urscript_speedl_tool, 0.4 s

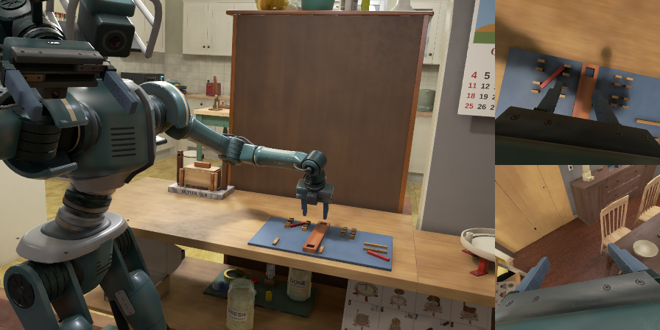R -196 53 520, 63 50 -59, -69 2 -72, 110. L 246 454 1325, 15 90 41, 94 1 -35, 56. Base. Camera 1324, 1 22 98, 100 -5 0

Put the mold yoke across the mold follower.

speedl(in_tool([0.000, 0.000, 0.000, 0.00, 0.00, 0.00]), a=5) # right
rq_move(0) # right
speedl(in_tool([-0.089, 0.050, -0.012, 0.01, -0.05, 0.00]), a=5) # left
rq_move(124) # left
set_base([0.000, 0.000, 0.000])
